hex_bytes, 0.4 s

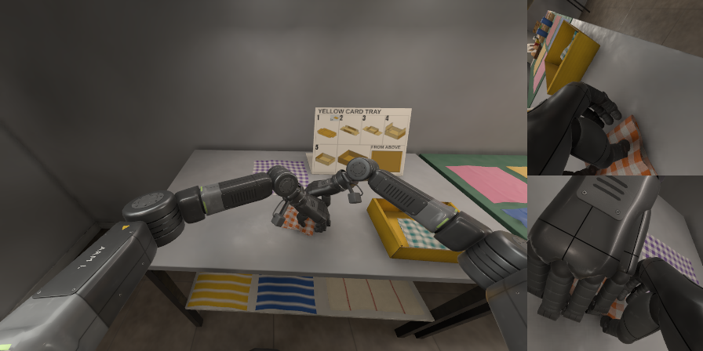R 179 496 426, 0 100 0, -95 0 32, 31, tips 15 24 124, 21 69 125, 4 70 125, -12 71 121, -27 73 109. L 154 496 354, 7 97 21, -95 0 32, 31, tips 15 -24 124, 21 -70 125, 4 -70 125, -13 -71 122, -27 -73 109. Base. Head 2 34. Camera 1356, 0 62 78, 100 0 0

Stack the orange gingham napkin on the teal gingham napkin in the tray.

801801842800800800AE38008008008008008008008008008008008008008008007FA7FD844800800800AD6800800800800800800800800800800800800800800800800800800800800
